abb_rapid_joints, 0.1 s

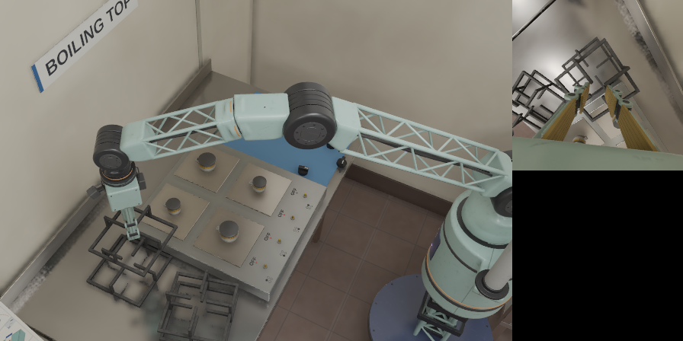R joints -29 62 47 0 71 -17, 952 516 1014, 1 0 -100, 73 -69 0, 42. Torso joints 161. Camera 269 1171 2376, 26 -57 -78, -89 -45 3
MoveAbsJ [-29.2,61.7,46.7,-0.1,71.0,-17.4], vmax, fine, tool0;
g_MoveTo 42.1;
Set_torso [160.6];

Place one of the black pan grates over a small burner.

MoveAbsJ [-26.4,56.9,55.2,-0.1,68.0,-19.6], vmax, fine, tool0;
g_MoveTo 29.4;
